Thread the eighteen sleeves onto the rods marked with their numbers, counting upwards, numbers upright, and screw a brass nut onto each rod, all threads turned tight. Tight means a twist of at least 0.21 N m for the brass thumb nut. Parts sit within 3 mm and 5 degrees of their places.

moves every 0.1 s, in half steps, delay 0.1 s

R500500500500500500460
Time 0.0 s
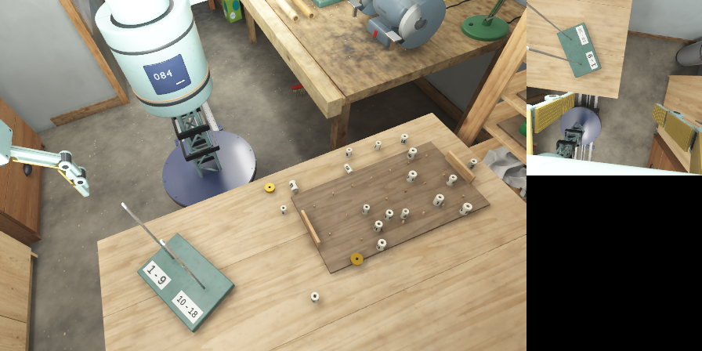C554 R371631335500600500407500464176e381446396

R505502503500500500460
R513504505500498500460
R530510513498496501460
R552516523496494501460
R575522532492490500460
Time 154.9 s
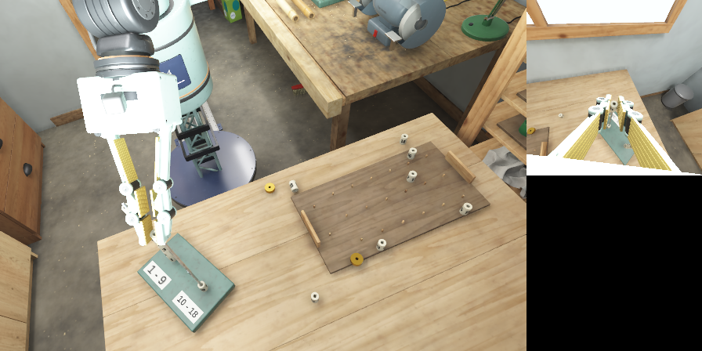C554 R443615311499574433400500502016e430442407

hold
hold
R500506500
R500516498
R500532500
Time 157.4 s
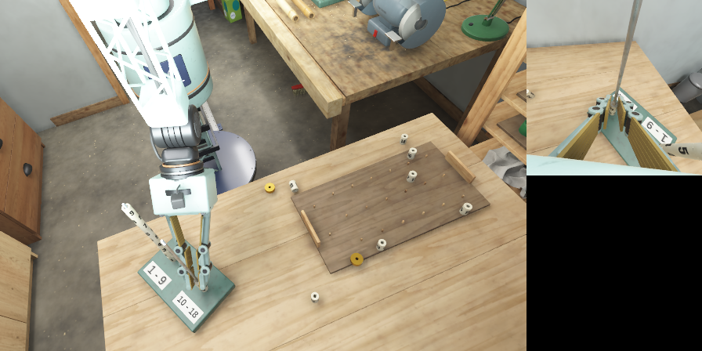C554 R443677311499574433400500501016e446496363

hold
hold
hold
R500500502498500500513
hold
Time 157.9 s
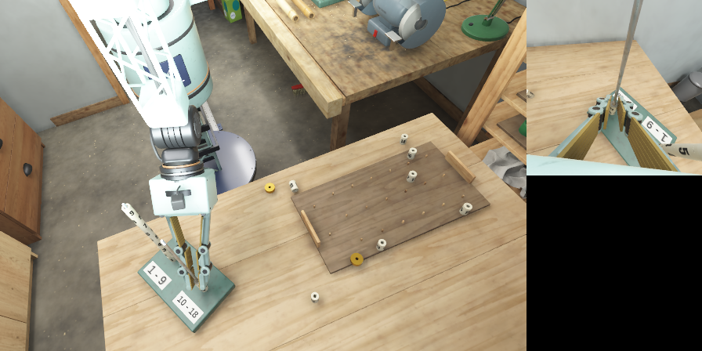C554 R443677311499574433400500502016e446496363

R500500500500500500500
hold
hold
hold
R500498508
R501496521
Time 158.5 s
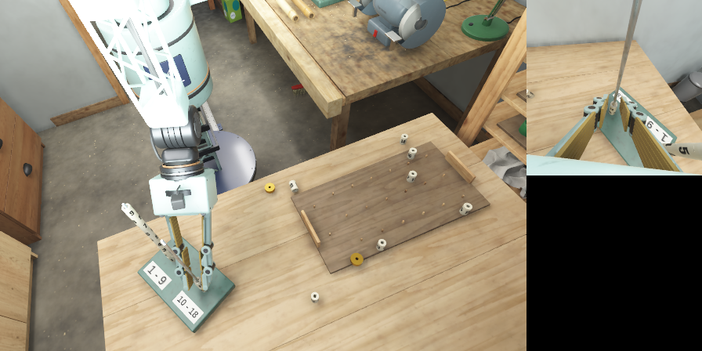C554 R443677311499574433400500502029e446496363

R501494539
R504492554
R517488558500496500500
R534488549500492500500
R555492519500488500500
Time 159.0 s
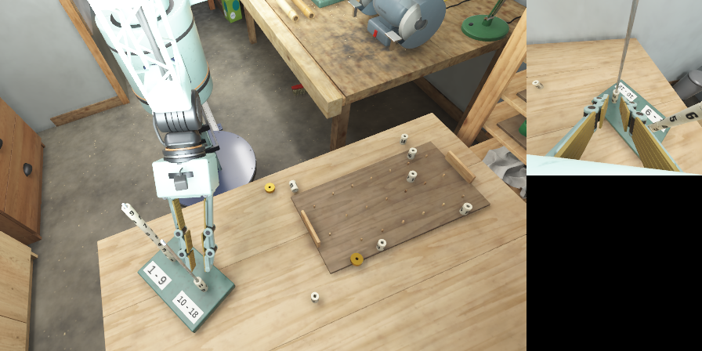C554 R445675322500574433400500500029e450495365

R572494490500484500500
R587494471502480500500
R594494467502476500500
R597494463500472500500
R598492462500470498500
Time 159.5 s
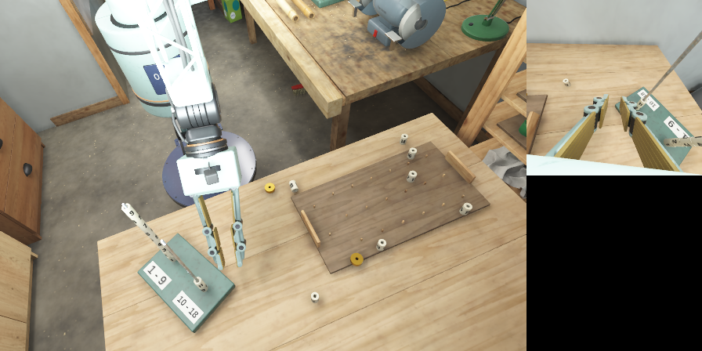C554 R467673319511574434402499482029e461492372

R598492462501468496500
R599492462501468496500
R600496460501472496500
R598502462500474498500
R586512465500478498500
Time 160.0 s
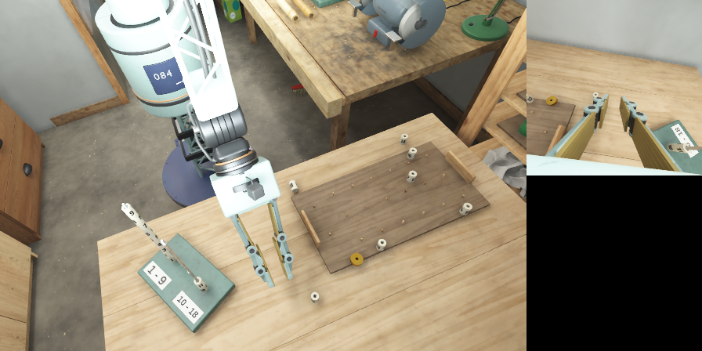C554 R494672309527574439409499458029e465492374

R573522470501484496500
R548528481501490496500
R525530490
R509520496
R502512500
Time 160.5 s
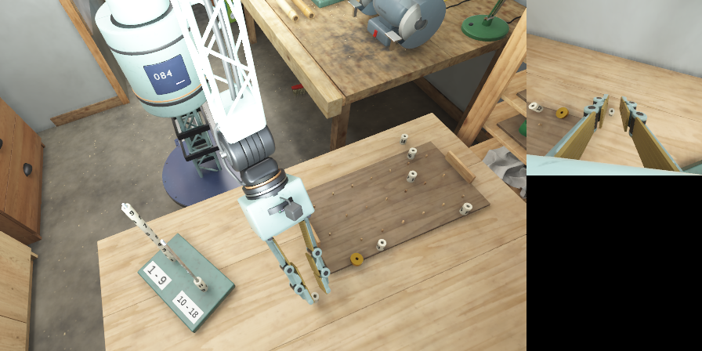C554 R508678303533575442413499450029e469499372

R498502500
hold
hold
hold
hold
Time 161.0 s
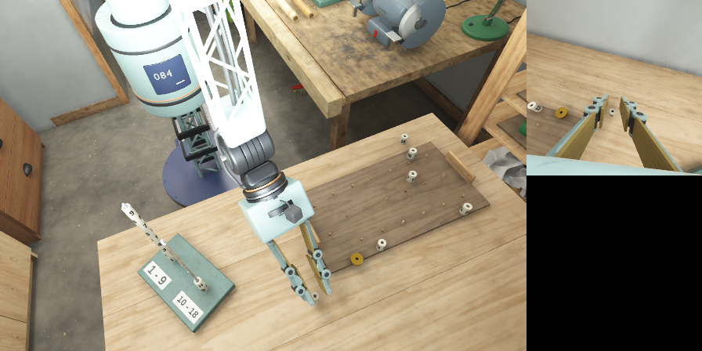C554 R508679303534574442414500450029e469500371

R500508500
R500518500
R500534500
R500544500
R500544500
R500532500
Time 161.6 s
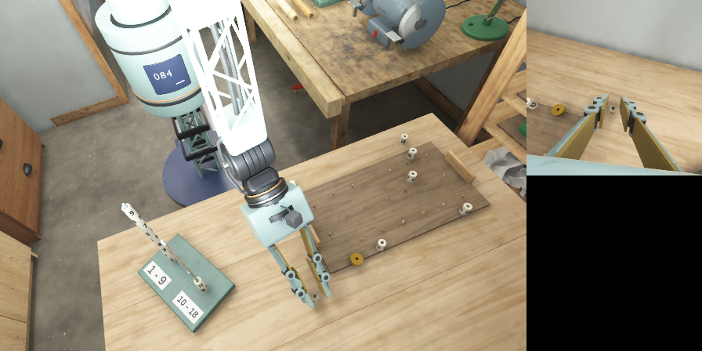C554 R508686303534574442414500450029e470508368

R500518502
R500508500
hold
hold
hold
